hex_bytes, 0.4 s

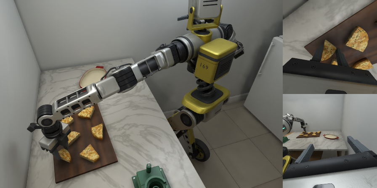R 276 472 1296, -93 7 -37, -37 -18 91, 110. L -324 702 481, 0 100 0, 38 0 92, 41. Base. Camera 760, 0 64 77, 100 0 0

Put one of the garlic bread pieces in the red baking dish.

8008008008008008000009A7BDD7647F47FF4E5A35800800800
